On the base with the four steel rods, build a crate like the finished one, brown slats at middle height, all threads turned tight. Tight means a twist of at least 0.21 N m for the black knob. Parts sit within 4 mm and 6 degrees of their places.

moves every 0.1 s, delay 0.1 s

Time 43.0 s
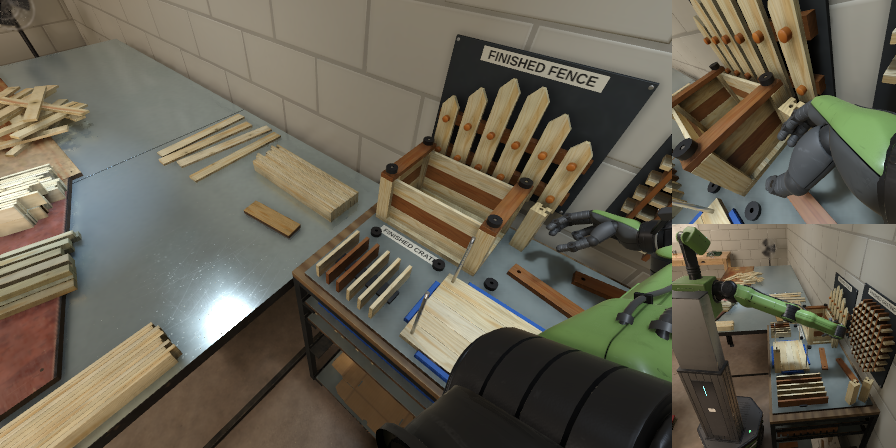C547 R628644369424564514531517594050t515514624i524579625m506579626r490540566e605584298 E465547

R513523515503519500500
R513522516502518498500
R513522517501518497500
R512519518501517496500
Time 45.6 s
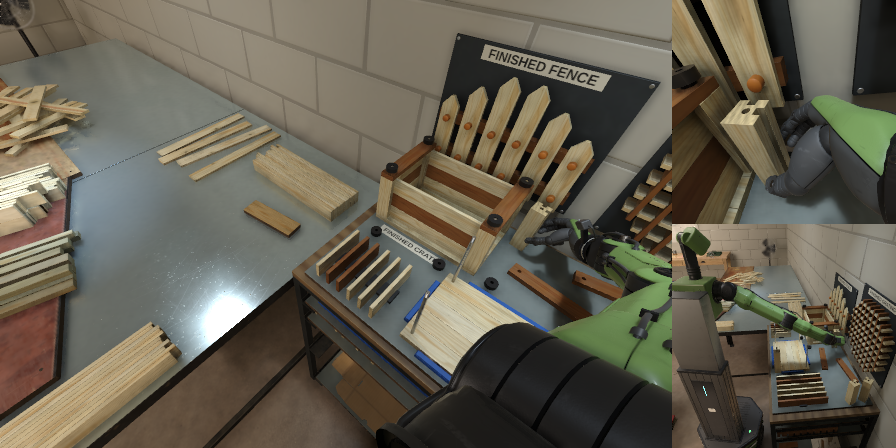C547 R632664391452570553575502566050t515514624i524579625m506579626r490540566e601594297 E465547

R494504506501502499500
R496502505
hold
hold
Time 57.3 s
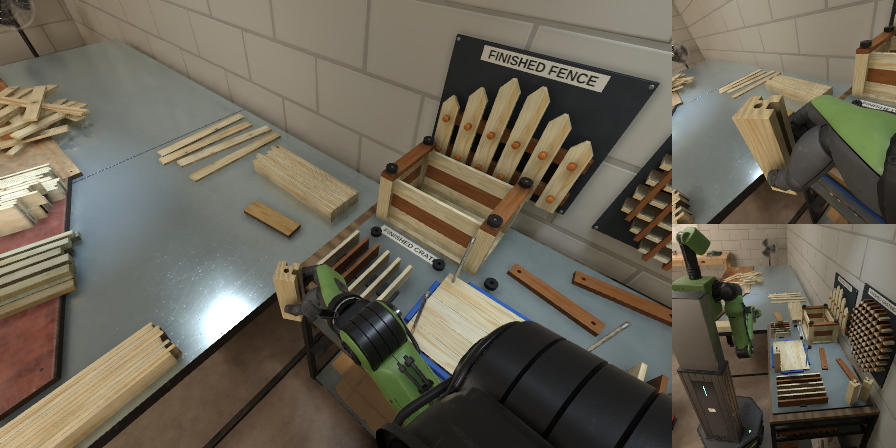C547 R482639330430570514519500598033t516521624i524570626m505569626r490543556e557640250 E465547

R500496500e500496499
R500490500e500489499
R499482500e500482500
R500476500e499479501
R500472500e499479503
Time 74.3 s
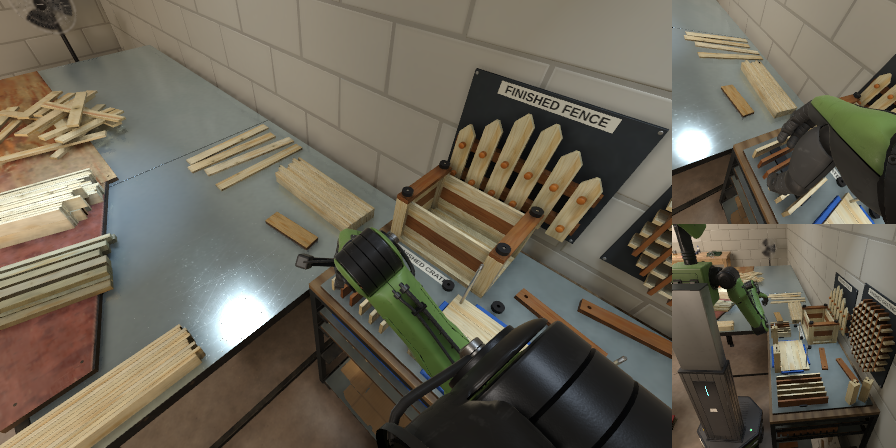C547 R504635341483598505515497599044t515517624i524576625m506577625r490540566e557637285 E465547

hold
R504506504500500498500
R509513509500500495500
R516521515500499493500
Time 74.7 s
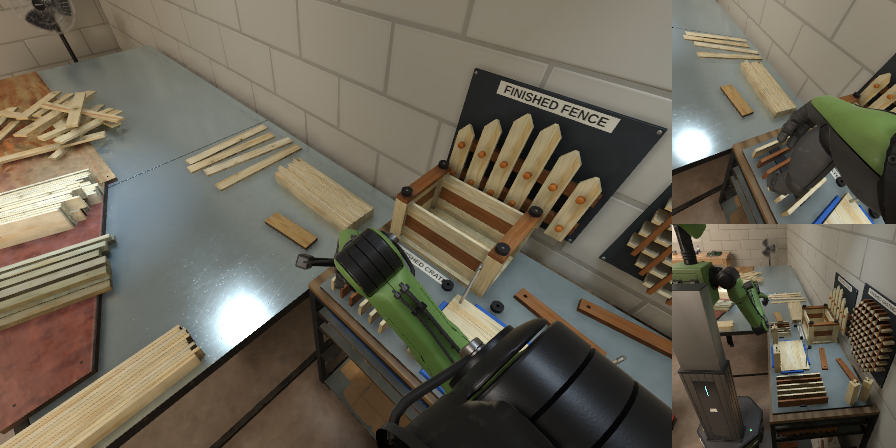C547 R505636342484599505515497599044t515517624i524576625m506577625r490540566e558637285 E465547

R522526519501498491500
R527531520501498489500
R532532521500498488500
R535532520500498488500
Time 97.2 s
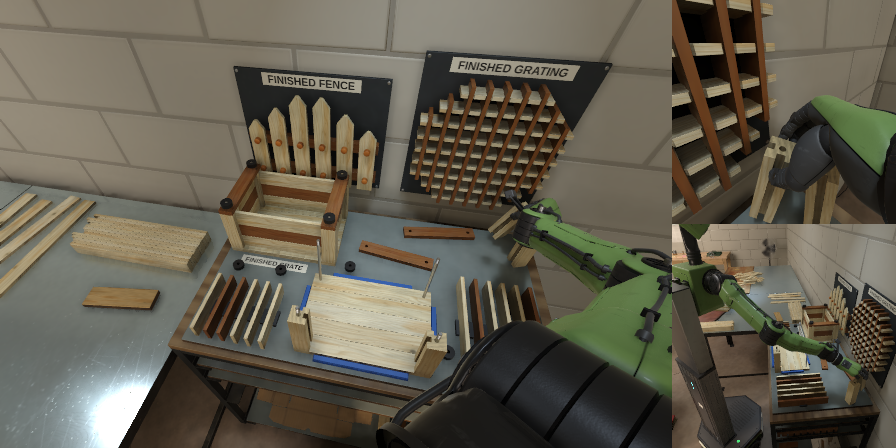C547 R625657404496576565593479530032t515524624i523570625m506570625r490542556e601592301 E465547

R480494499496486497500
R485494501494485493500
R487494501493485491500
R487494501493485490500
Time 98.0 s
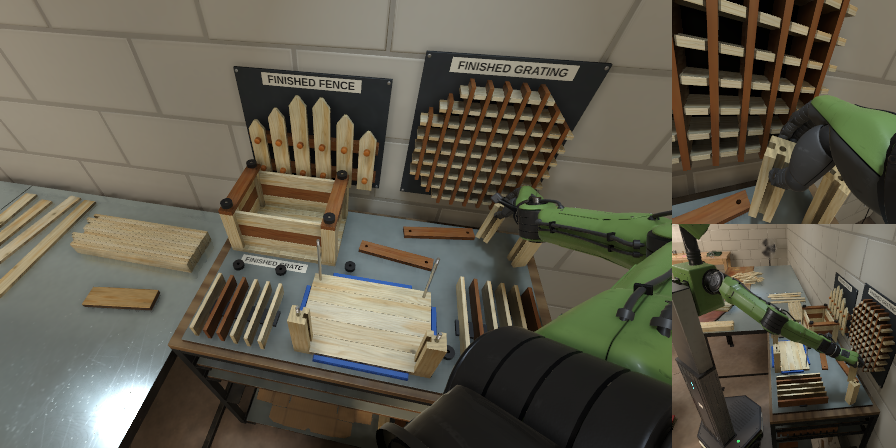C547 R611654404491588546566470569032t515524624i523570625m506570625r490542556e604577305 E465547

R485497501494485491500
R484497501494485491500
R483498501494484491500
R481498501495484492500
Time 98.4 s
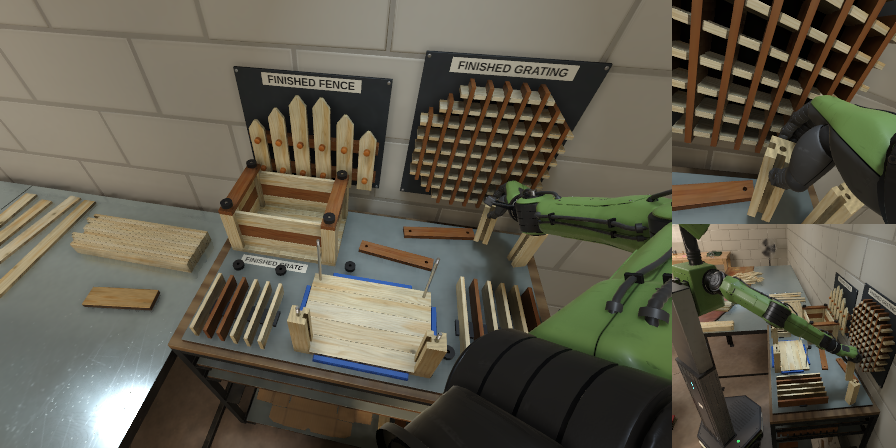C547 R605653404493593536544470585032t515524624i523570625m506570625r490542556e603571308 E465547

R480498501495484493500
R478497501495483493500
R475496501496482495500
R472494502497482498500
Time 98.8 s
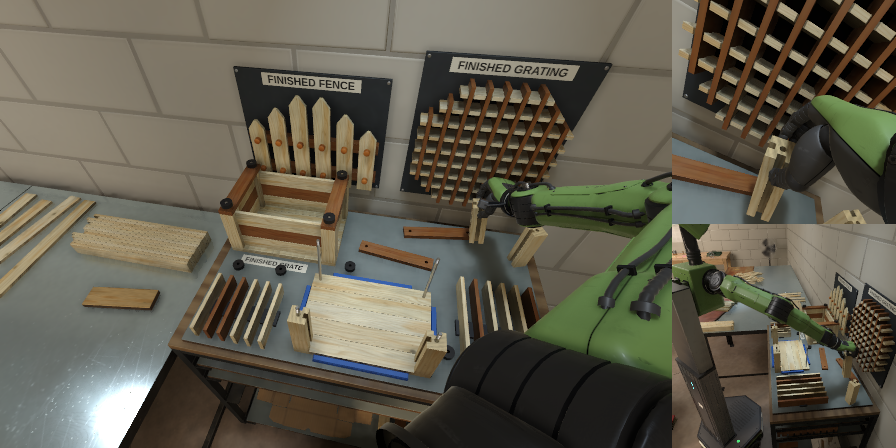C547 R595652404495596528518473595031t515524624i523570625m506570625r490542556e602567310 E465547

R468491504498482501500
R464486506500483505500
R461481507502485509500
R462477507503487513500
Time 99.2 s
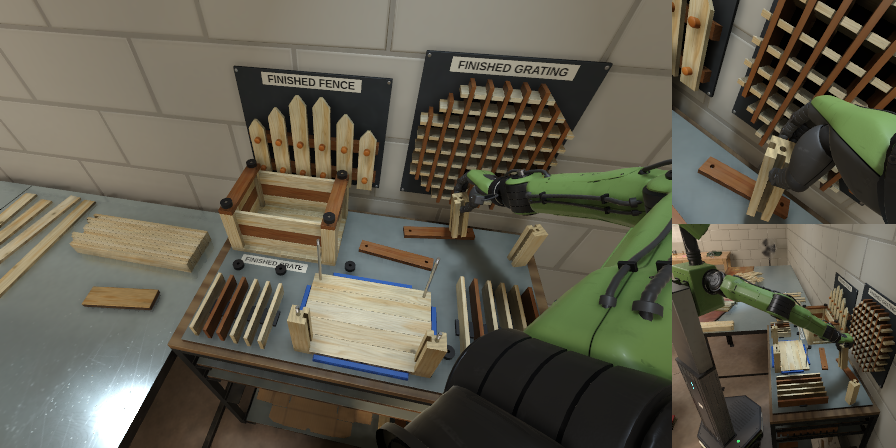C547 R582648406485596525497474597031t516524624i523570625m506570625r490542556e601566312 E465547

R463473507504488515500
R466468507505489515500
R468464507505489514500
R470460507505487512500
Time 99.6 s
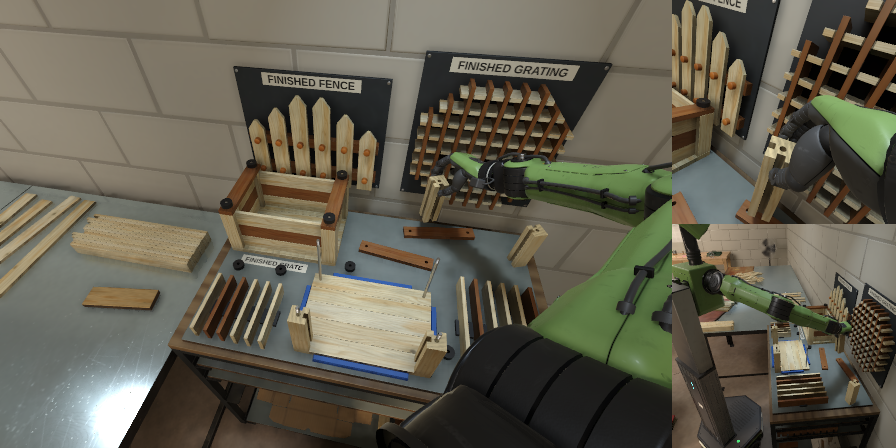C547 R564633410458587526485466593031t515524624i523570625m506570625r490542556e601568312 E465547

R472457505506485509500
R478458503506485504500
R485465501506486498500
R490475499505488496500
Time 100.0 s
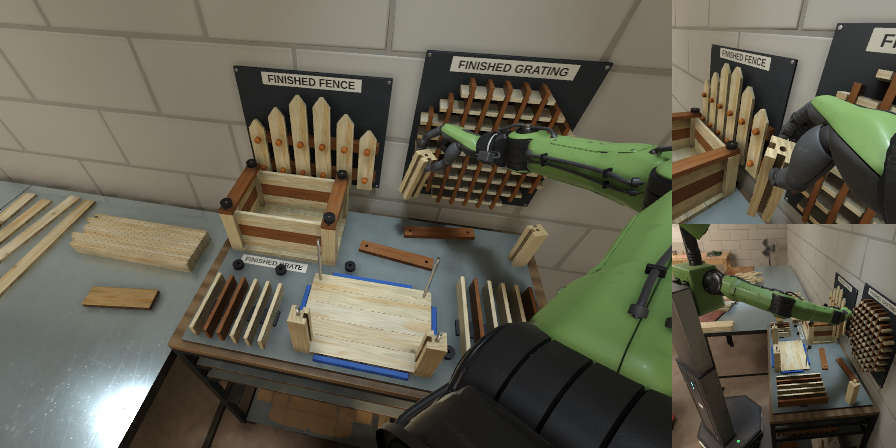C547 R554616411448583522468457584031t515524624i523570625m506570625r490542556e599562314 E465547

R494484498503492496500
R498491499502495497500
hold
hold
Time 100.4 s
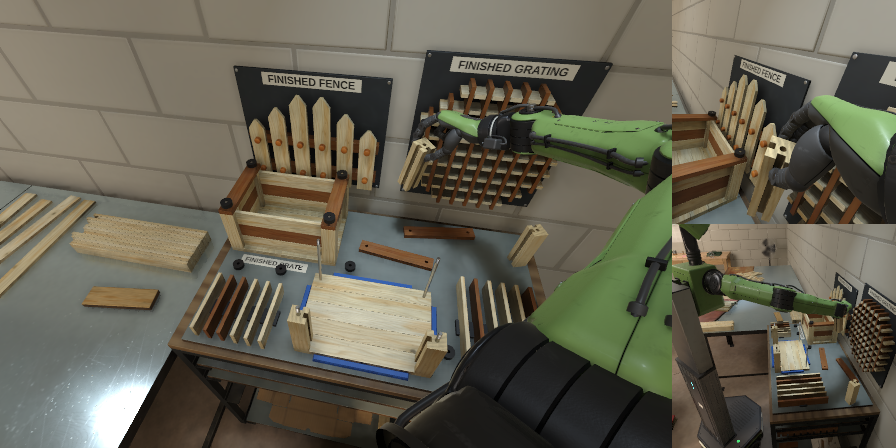C547 R553612411450584521459456580031t515524624i523570625m506570625r490542556e598559315 E465547

hold
B500500505
B500500519
R498500500 B500500537
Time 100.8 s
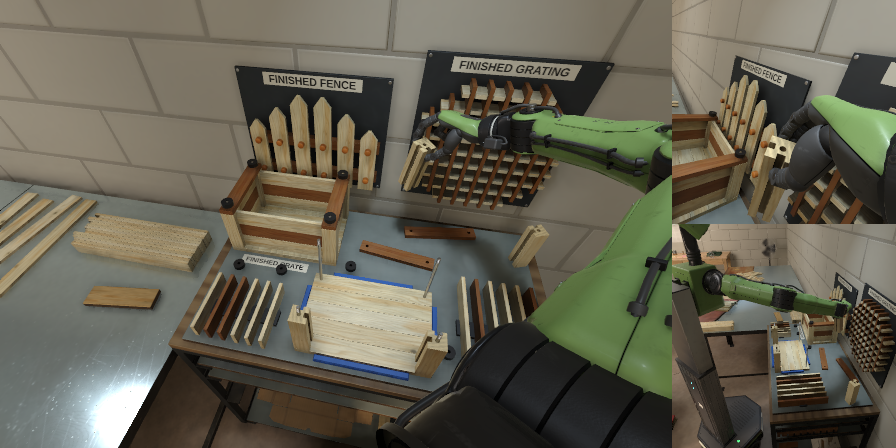C547 R553612411450584521459456580031t515524624i523570625m506570625r490542556e598559316 E465547

R496500500 B500500552
B500500560
R497499500 B500500558
B500500547
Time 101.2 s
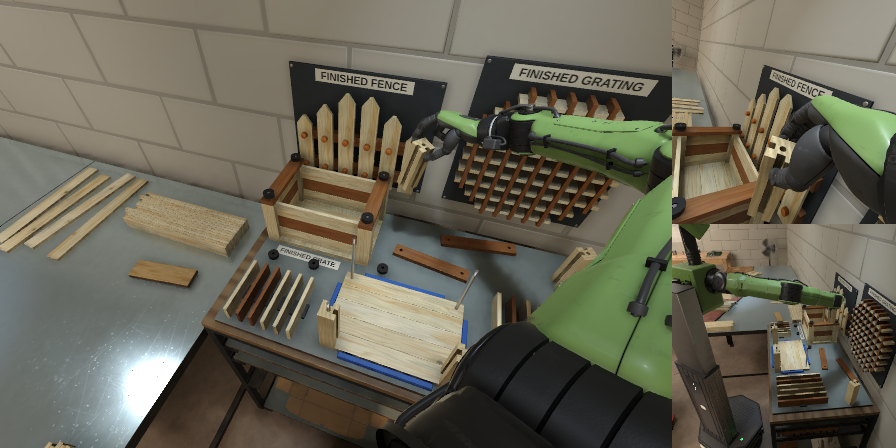C547 R552612410450584520459456580031t515524624i523570625m506570625r490542556e599559315 E465547

B500500529
R503499499
R504500499
hold
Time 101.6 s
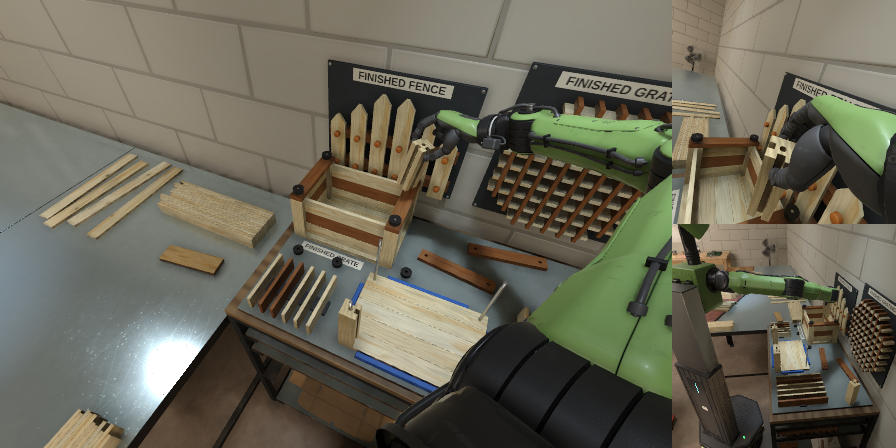C547 R553612411450584521459456580031t515524624i523570625m506570625r490542556e598559315 E465547

hold
R499499500
hold
hold
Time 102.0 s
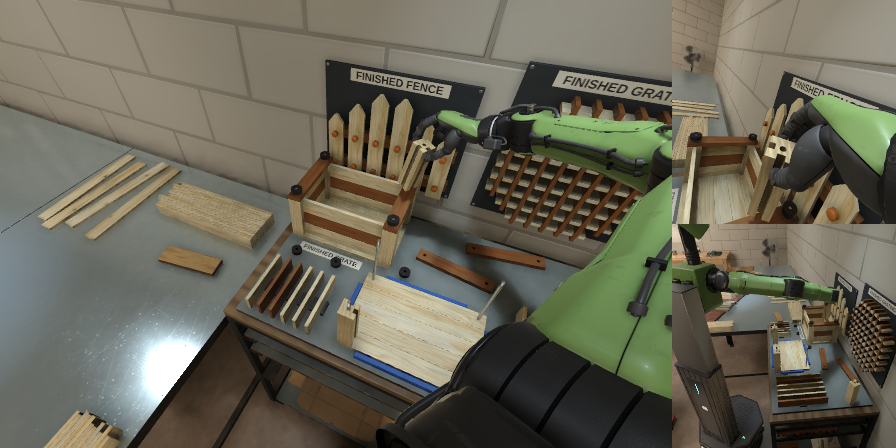C547 R553612411450584521459456580031t515524624i523570625m506570625r490542556e598559315 E465547

hold
R495498496499497500500
R489497492499494499500
R483495487498490499500
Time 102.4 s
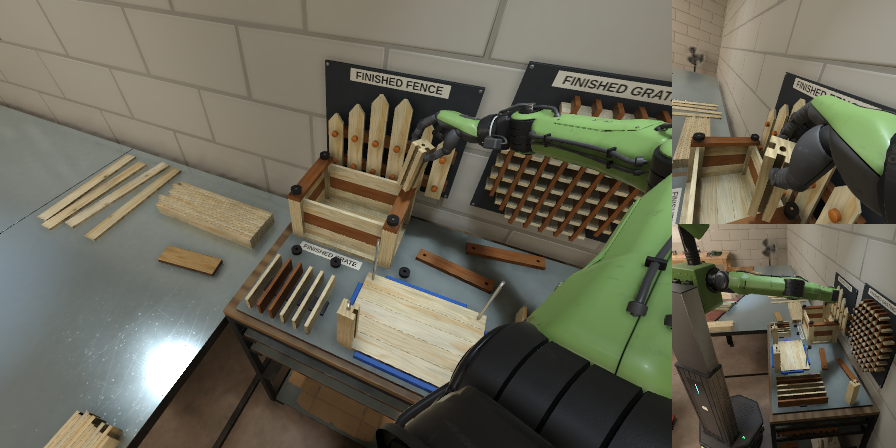C547 R551611409449584518456457579031t515524624i523570625m506570625r490542556e598558316 E465547

R479494482497487499500
R476493478496485498500
R475493475495483498500
R476493473494483498500
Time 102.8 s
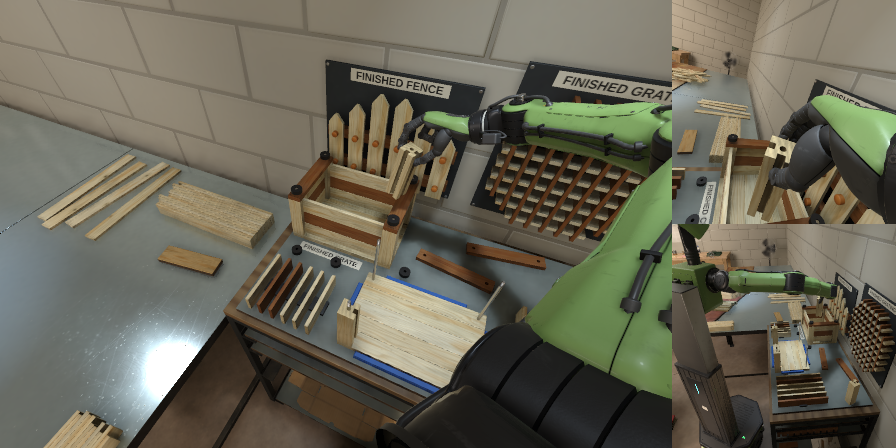C547 R541609400449586502439462569031t515524624i523570625m506570625r490542556e596552318 E465547

R478494471494483498500
R480494471494483498500
R481495470493483498500
R483499469493484498500
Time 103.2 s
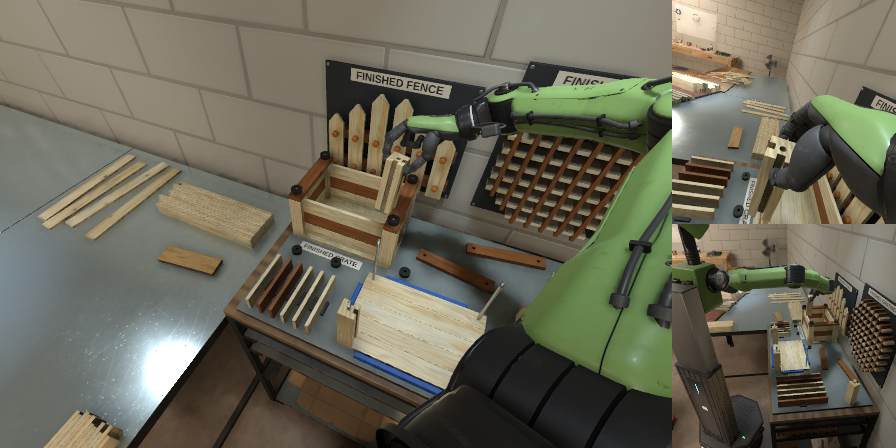C547 R532607387454587482422470555031t515524624i523570625m506570625r490542556e592546321 E465547

R485504471494486498500
R490514479497491497500
R495521489500498497500
R499520495501501498500
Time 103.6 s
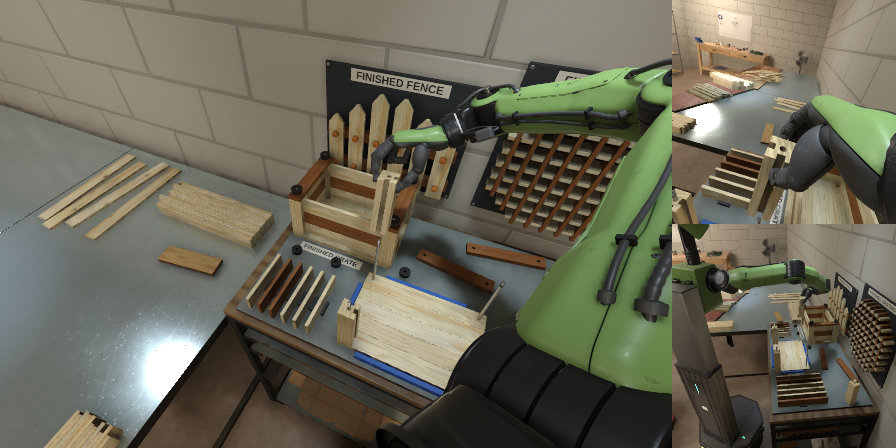C547 R528612377461588472414476545031t515524624i523570625m506570625r490542556e590544322 E465547

R500514498501501499500
R500509499501501499500
R500507500501501499500
hold
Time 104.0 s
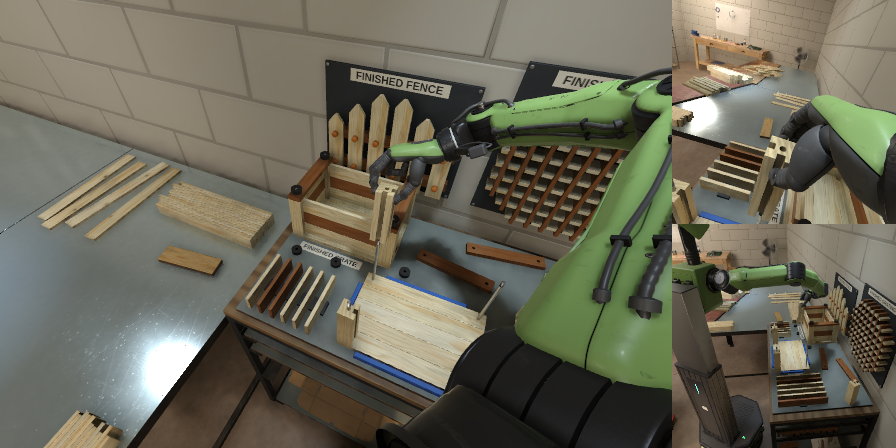C547 R528617377462588474414477546031t515524624i523570625m506570625r490542556e590545322 E465547

hold
hold
R499502500501501500500
R498504499502501500500
hold
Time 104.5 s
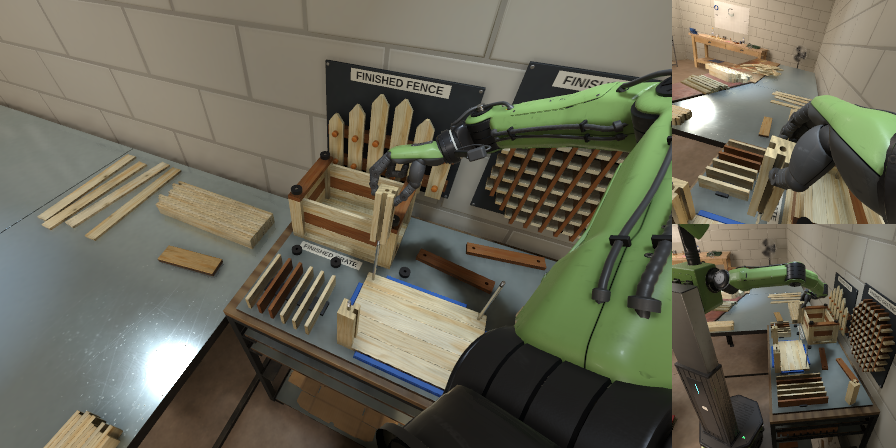C547 R528618377462589475415476547031t515524624i523570625m506570625r490542556e591546322 E465547

R500501499
R500503499
R499505499501500500500
R499505498502500500500
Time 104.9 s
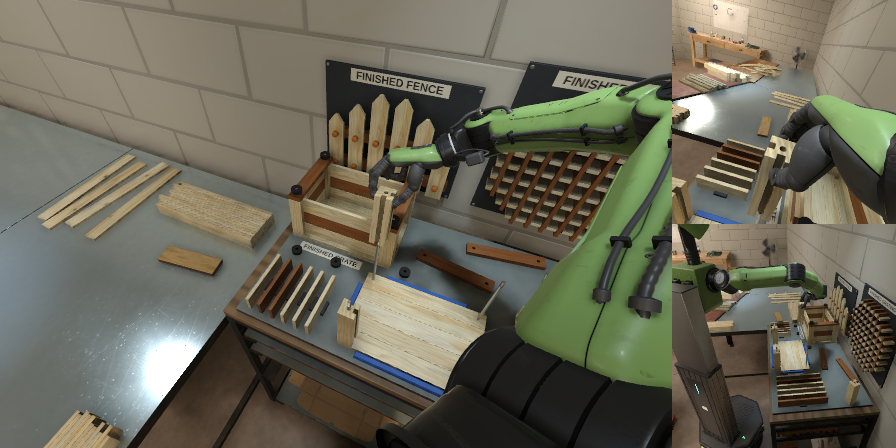C547 R528619377462589476415476547031t515524624i523570625m506570625r490542556e591547322 E465547

R499505498
R500505498501500500500
R500504499501500500500
R499503500502500499500
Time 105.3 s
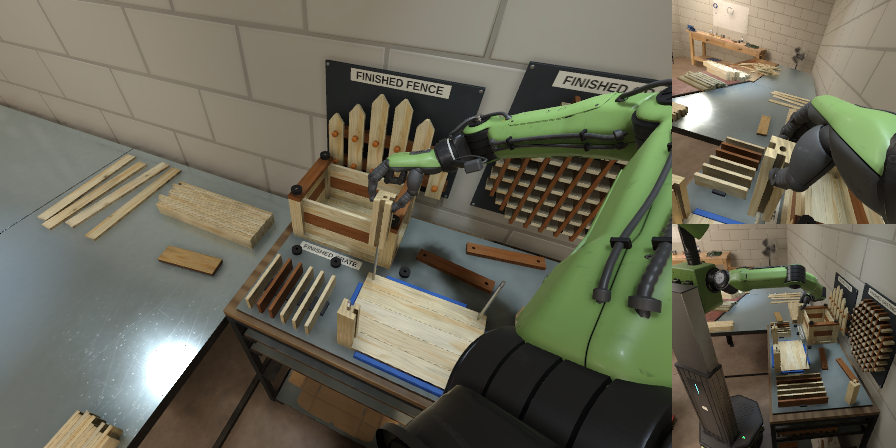C547 R528622376462590478415475546031t515524624i523570625m506570625r490542556e592548321 E465547

R498502501502500499500
R497502501503500499500
R497502501503500499500
R498502500
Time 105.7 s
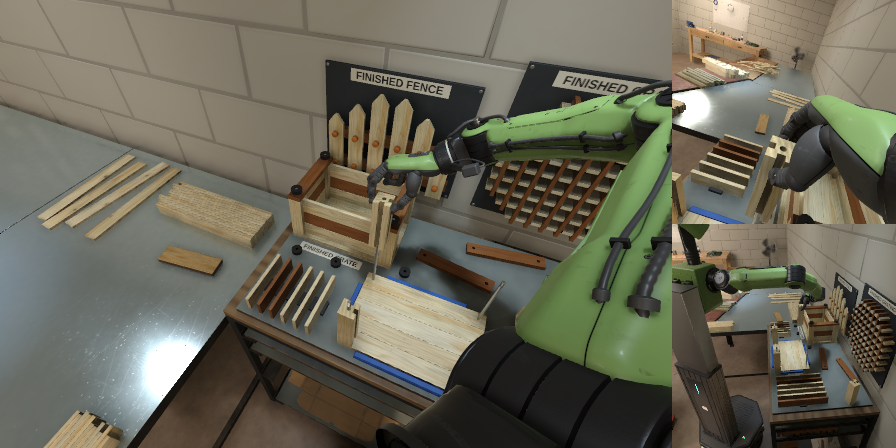C547 R527623376463591481415475545031t516524624i523570625m506570625r490542556e591548322 E465547

R499503500502501500500
R499504500
R500503499501500500500
R501503498
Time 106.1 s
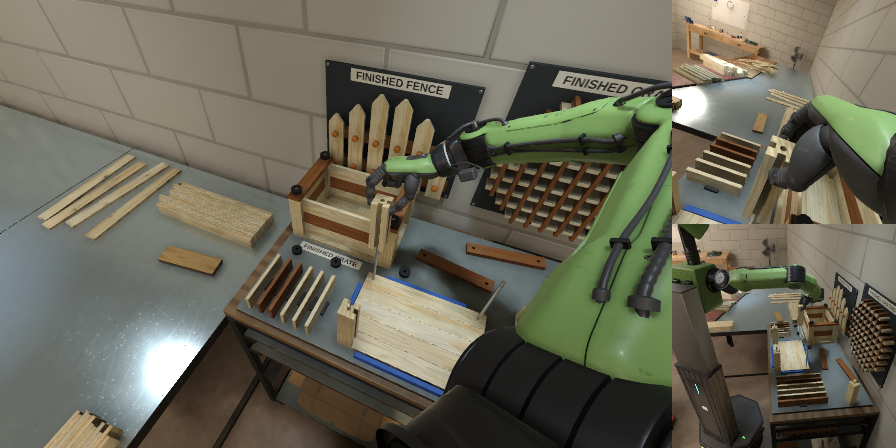C547 R527624376463591483415474545031t516524624i523571625m506570625r490542556e592549321 E465547

R501503497499500501500
R501503497
R501502497499500501500
hold
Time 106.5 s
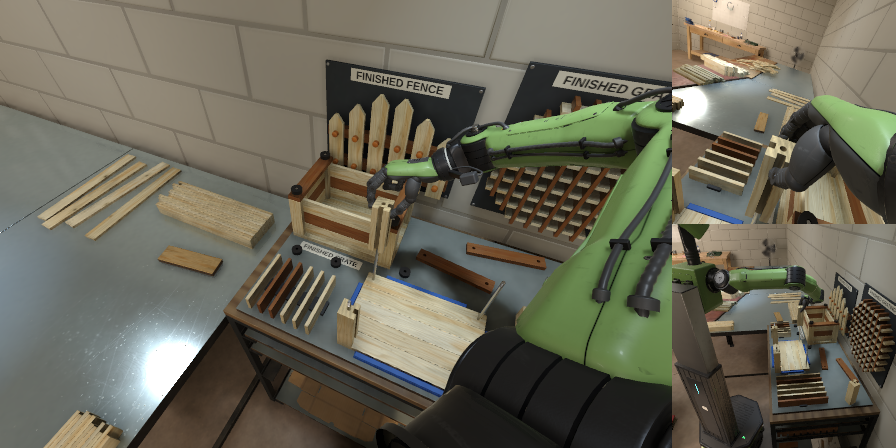C547 R527626375463591482415474546031t516524624i523570625m506570625r490542556e593550321 E465547

hold
hold
R500501500
R500506500e499505501
R500513499e499512501
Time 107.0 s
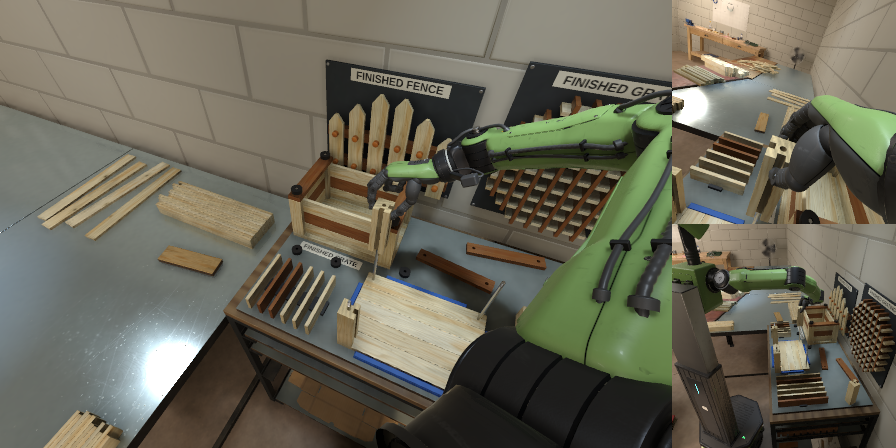C547 R528626375462591482415474546031t516524624i523570625m506570625r490542556e593550321 E465547

R499519500e499518501
R499524501e500521500
R500527501e500524500
R500526500e500523500
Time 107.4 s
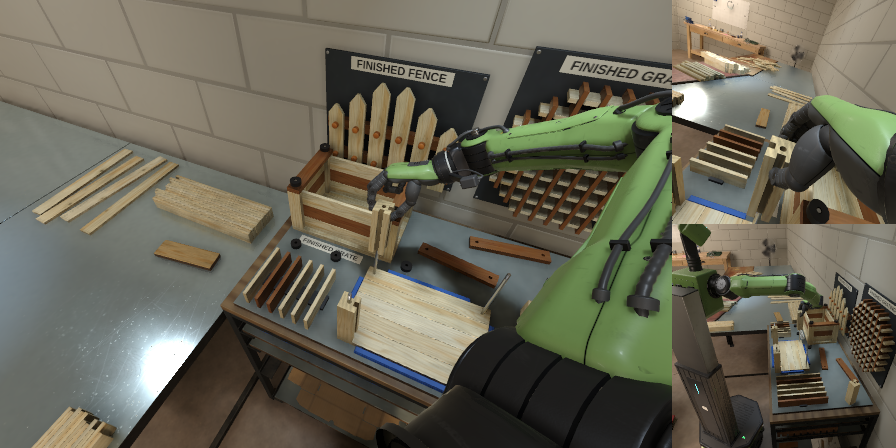C547 R528627375463591482415474546031t516524624i523570625m506570625r490542556e593549321 E465547

R499524500e500522500
R499522501499499500500e499521501
R499523501e499521501
R499523501e500522500
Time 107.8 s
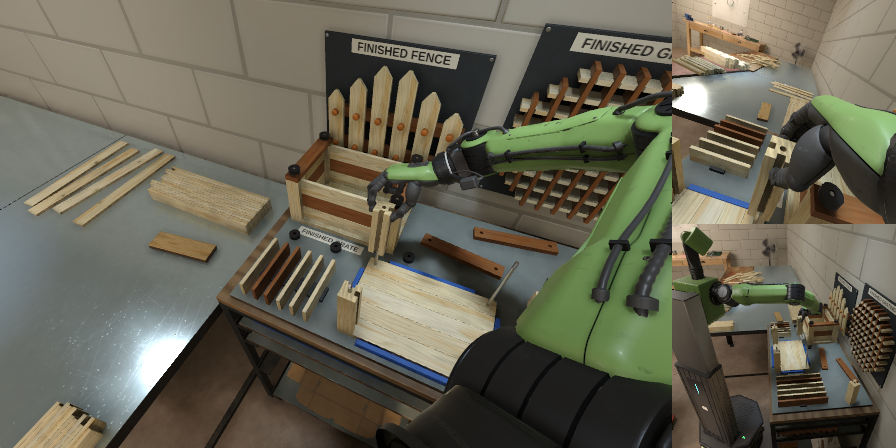C547 R528627375463591482415475546031t515524624i523570625m506570625r490542556e593549321 E465547

R499523501e500523500
R499523501e500523500
R499523501e500523500
R499521501e500522500
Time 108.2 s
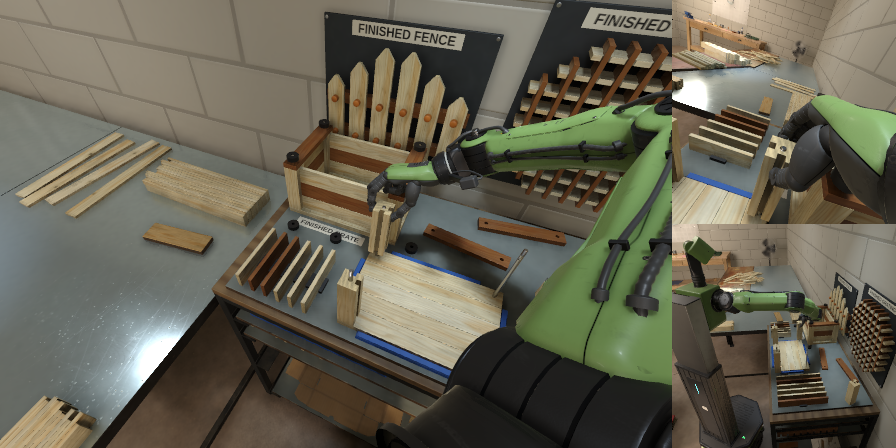C547 R528627375463591482415475546031t515524624i523570625m506570625r490542556e593550321 E465547

R499517501e499520500
R500510501e500513500
hold
hold
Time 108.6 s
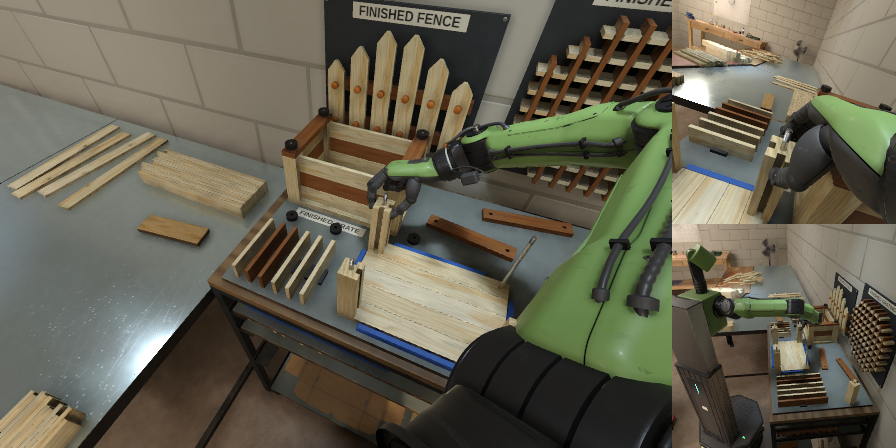C547 R528625375463591481415474545031t516524624i523570625m507570625r490542556e592549321 E465547

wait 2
Ri500495499r500501500
Rt500508499i500497500m500497500r500500501
Rt500499500i500503500m500503500r500499505
Rt499492500i500508500m500508500r500499505
Rt499490500i500508500m500509500r500497507
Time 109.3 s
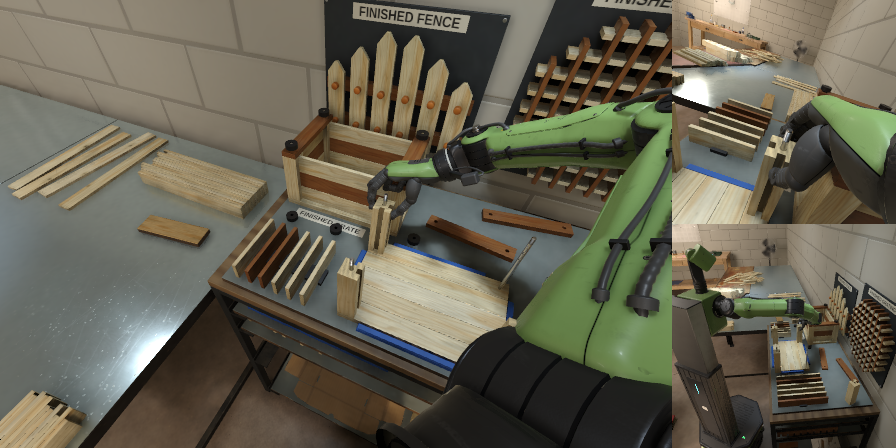C547 R528626375463591481415474545034t516523624i523572625m507572625r490542559e592550321 E465547

Rt499490500r500499505
Rt500495500r500499504
Rt500499500
Rr500500501
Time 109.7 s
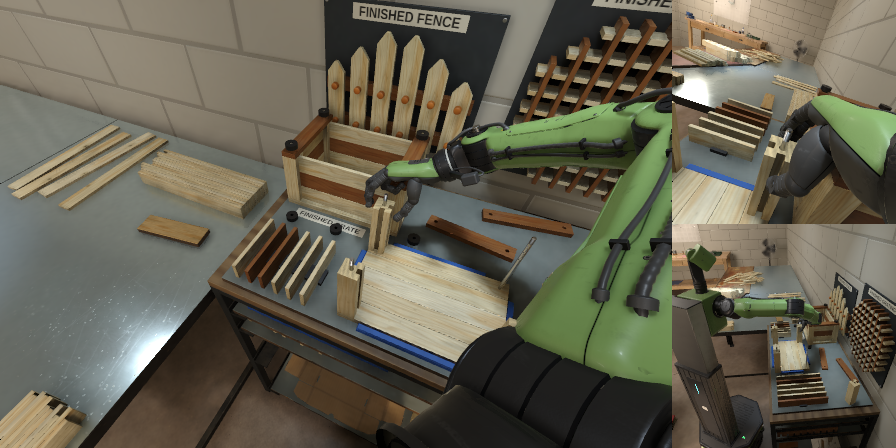C547 R528626375463591481415474545051t515513624i523579625m507580625r490540566e592550321 E465547

R499497500
R499493500499499501500
R499488501498498502500
R500486501498497502500t500498500i500502500m500502500
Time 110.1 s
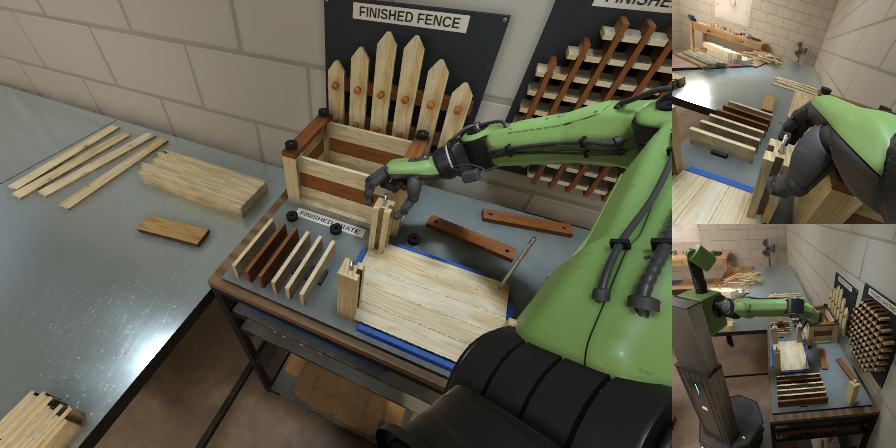C547 R527624375462590480414474545051t515514624i523579625m507580625r490540566e592549321 E465547

R502479503497497502500
R505471505496497502500i500502500
R512473516498501500500
R521482528502507497500
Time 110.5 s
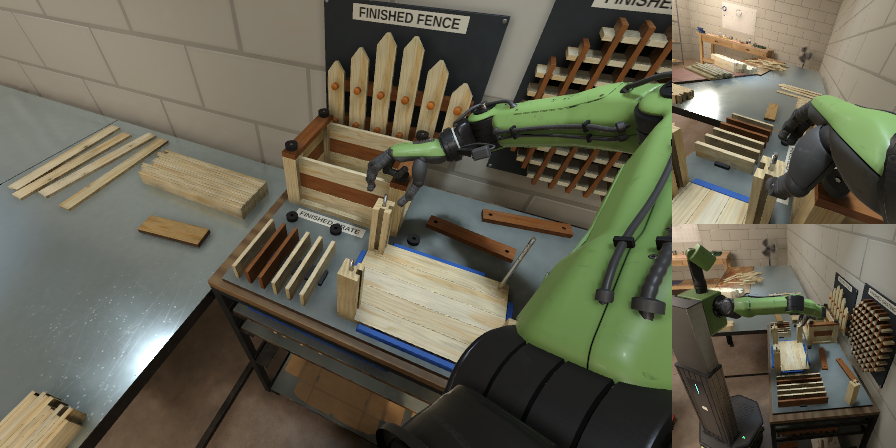C547 R529614377461588475413474543054t515512624i524581625m507582625r490540566e591547322 E465547

R530488535505511498500
R536490536506512499500
R542496532506513499500
R546502527505514499500
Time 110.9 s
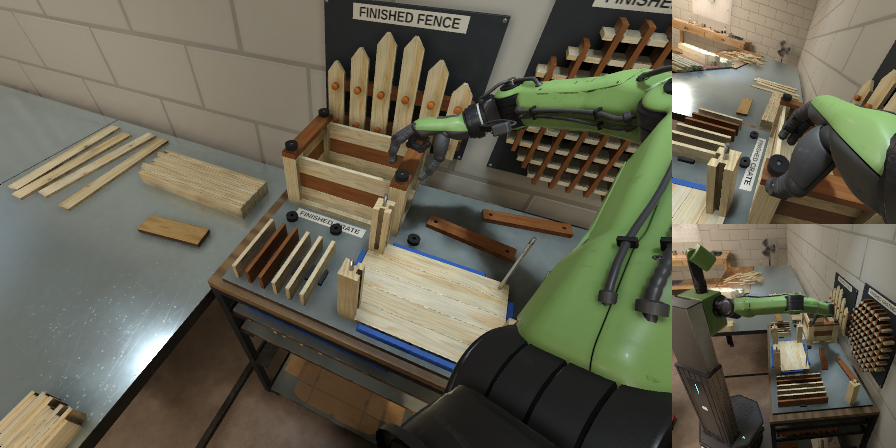C547 R545608394460591489422472556054t515512624i524581625m507582625r490540566e591546321 E465547

R548509521503515498500
R548517515501515496500
R537528506499512494500
R522538496496508492500
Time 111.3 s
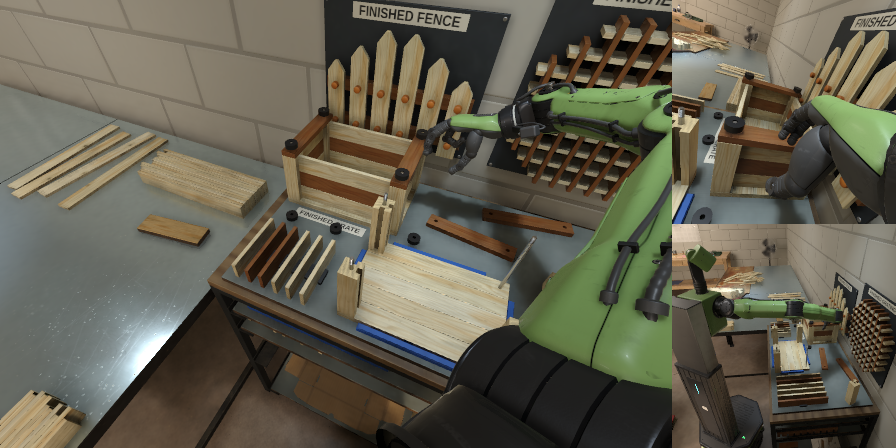C547 R564615400463593498433475570054t515512624i524581625m507582625r490540566e594552320 E465547

R502538488494503492500
R485533482493498494500
R479524482494496496500
R483516486495496498500
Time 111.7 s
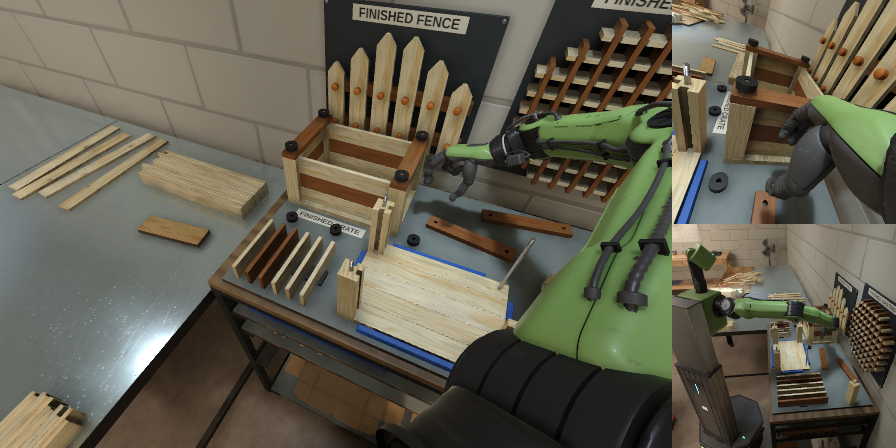C547 R562631394471595490432487572054t515512624i524581625m507582625r490540566e593553321 E465547

R490508493
R497503498499499499500
hold
hold
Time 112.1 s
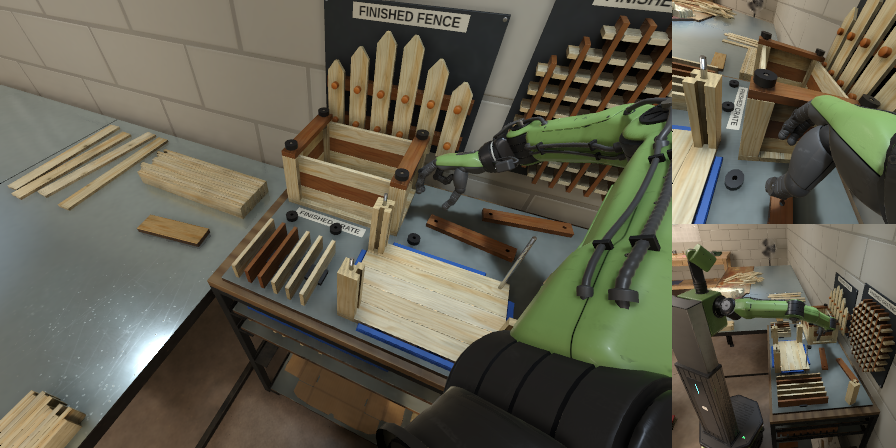C547 R559632392473595487430490571054t515512624i524581625m507582625r490540566e592552322 E465547

hold
hold
B500500497
B500500486
B500500468
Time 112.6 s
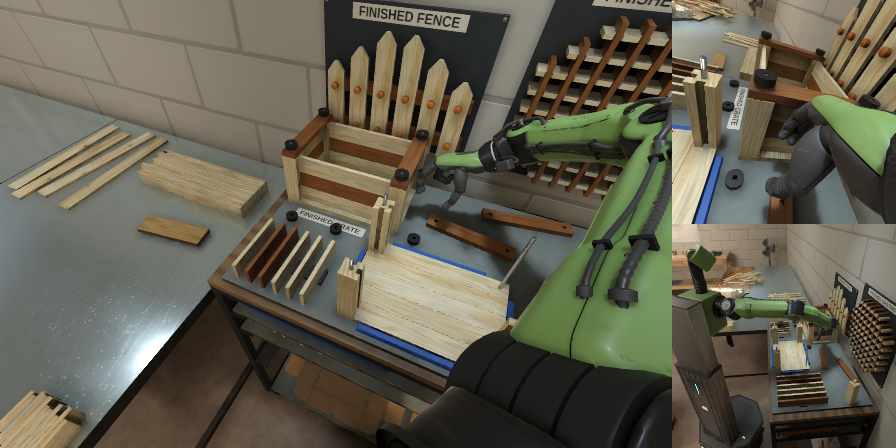C547 R559632392473595487430490571054t515512624i524581625m507582625r490540566e593552321 E465547

R501500499 B500500451
R503500498 B500500440
B500500435
B500500436
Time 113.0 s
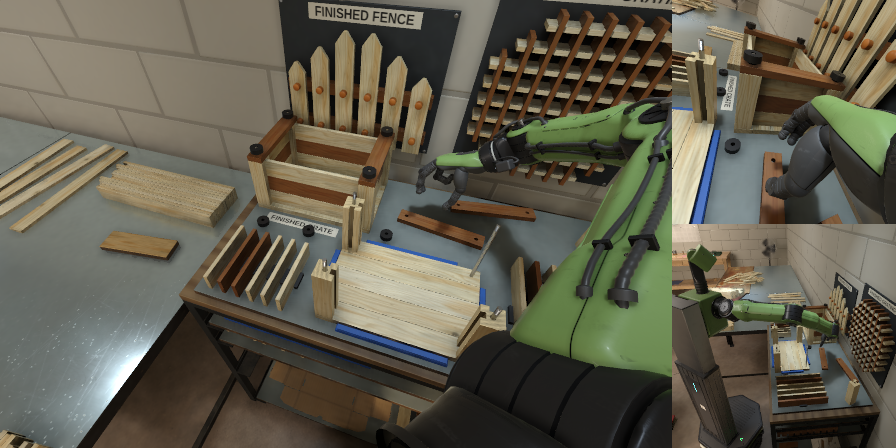C547 R560632392473595487430490570054t515512624i524581625m507582625r490540566e594552319 E465547

R499499500 B500500444
B500500457
B500500475
R498500500
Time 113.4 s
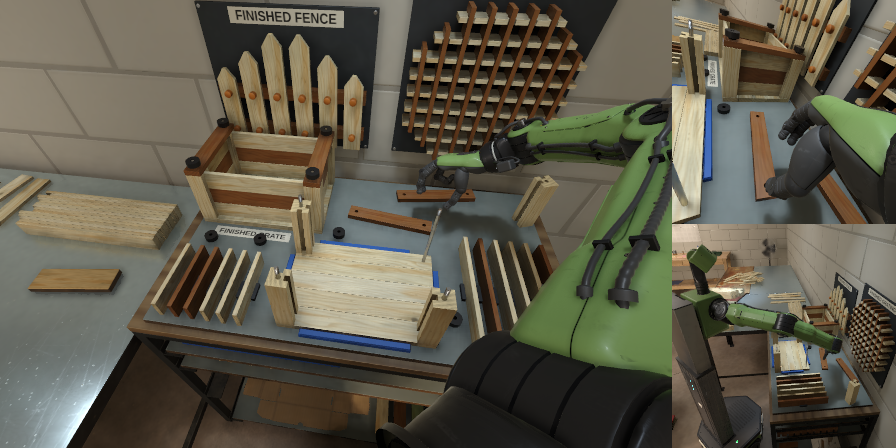C547 R560632392472595487430490571054t515512624i524581625m507582625r490540566e592552321 E465547

R497500500
R497499500
R499499500
hold
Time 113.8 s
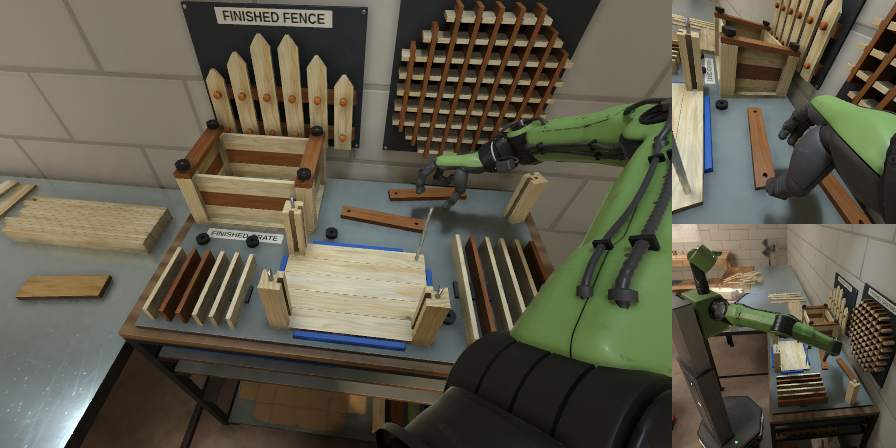C547 R559632392473595487430490570054t515512624i524581625m507582625r490540566e592552322 E465547

hold
hold
R508499503500502499500
R518498506499504498500
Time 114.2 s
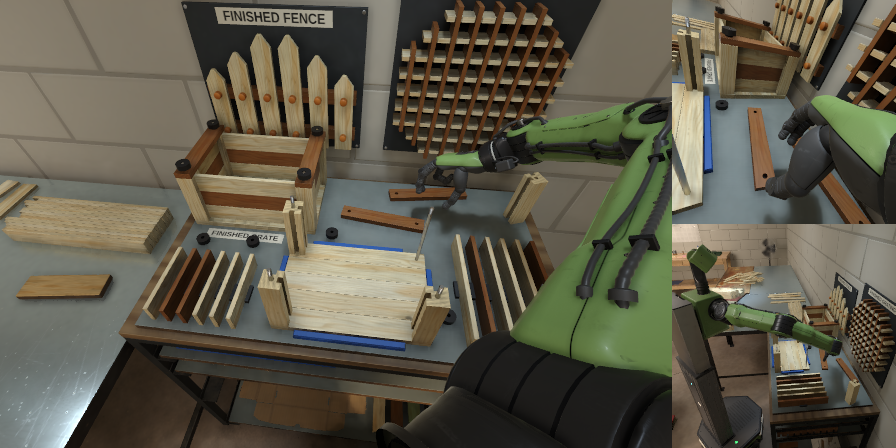C547 R560632392473595487430490571054t515512624i524581625m507582625r490540566e592552322 E465547

R529497509499507496500
R537496512499509495500
R545493513499511495500
R549490512498511494500
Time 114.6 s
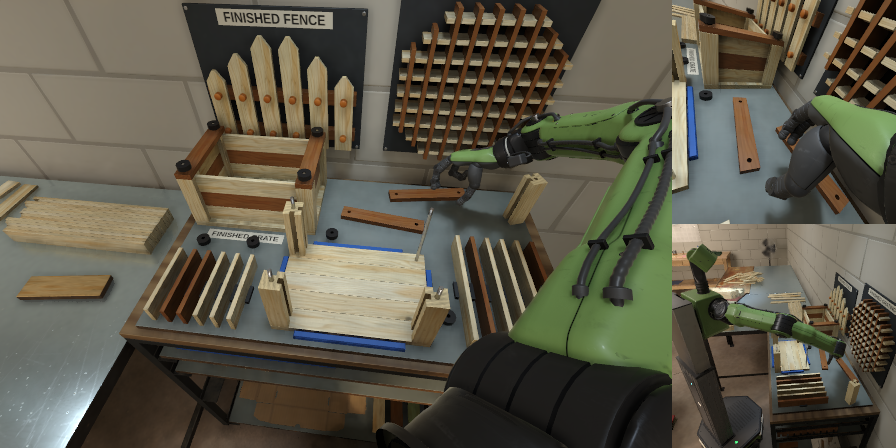C547 R573631396477597488438495578054t515512624i524581625m507582625r490540566e592553322 E465547

R551487511498512494500
R549484510499512493500
R548480508500512493500
R547478505501512493500
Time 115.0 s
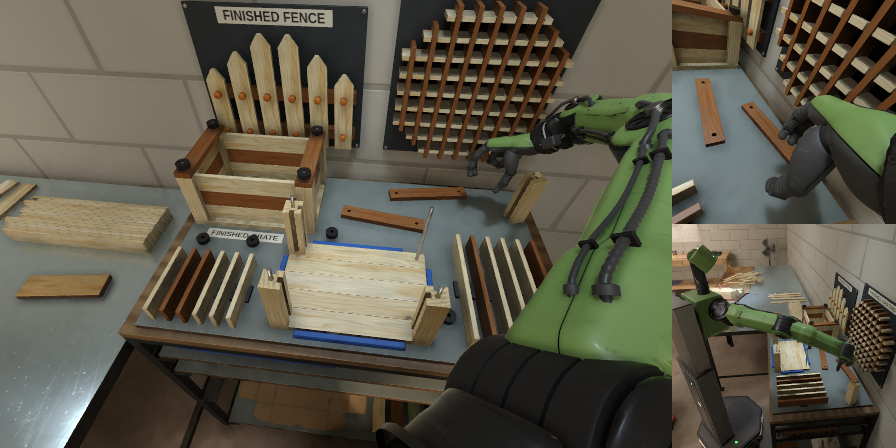C547 R595624401484598490453501588054t515512624i524581625m507582625r490540566e591554323 E465547

R547476503501512493500
R545476501501512493500
R537486500501511493500
R529499499502509494500
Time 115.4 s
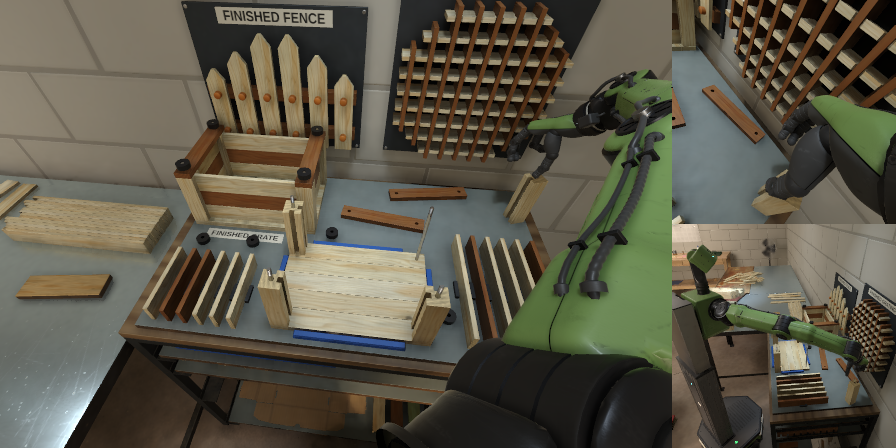C547 R615614402492599494469503595054t515512624i524581625m507582625r490540566e590555323 E465547

R517509499502506496500
R507513499
R501512500501501499500
R499509500
